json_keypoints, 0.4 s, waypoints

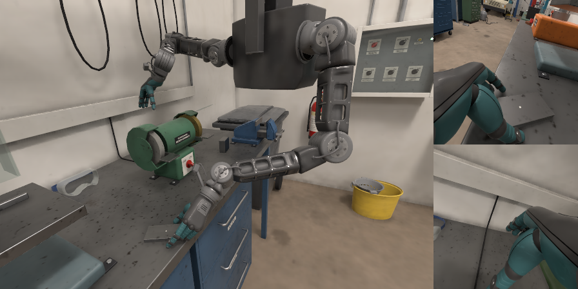R 381 -403 1213, 22 1 -98, 7 -100 1, 96, tips 15 -12 123, 21 106 124, 4 106 125, -13 107 122. L 564 67 911, 52 -49 -70, -69 -72 0, 53, tips 18 -1 125, 17 -93 126, 6 -44 74, -10 -40 66. Base. Camera 774 529 1364, -61 -71 -35, -74 67 -6
{"right": {"points": [354.7, -404.2, 1329.9, 376.5, -345.1, 1212.4, 384.7, -460.8, 1213.0], "thumb": [14.9, -12.0, 123.1], "index": [21.1, 105.6, 124.2], "middle": [3.9, 106.3, 125.3], "ring": [-12.5, 106.7, 121.6]}, "left": {"points": [502.1, 125.2, 995.5, 538.9, 40.3, 910.9, 589.2, 92.9, 911.3], "thumb": [18.2, -0.8, 124.5], "index": [16.8, -93.3, 125.9], "middle": [6.0, -43.8, 74.3], "ring": [-9.9, -40.4, 66.3]}, "base": [0.0, 0.0, 0.000]}

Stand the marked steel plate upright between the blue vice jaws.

{"right": {"points": [354.3, -404.7, 1330.3, 376.2, -345.7, 1212.8, 384.4, -461.5, 1213.5]}, "left": {"points": [502.3, 123.5, 994.2, 556.0, 57.4, 909.0, 569.8, 71.8, 909.0], "thumb": [17.1, -42.6, 119.0], "index": [18.0, -52.7, 120.4], "middle": [6.0, -43.8, 71.3], "ring": [-9.9, -40.4, 63.3]}, "base": [-0.1, 0.0, 0.000]}
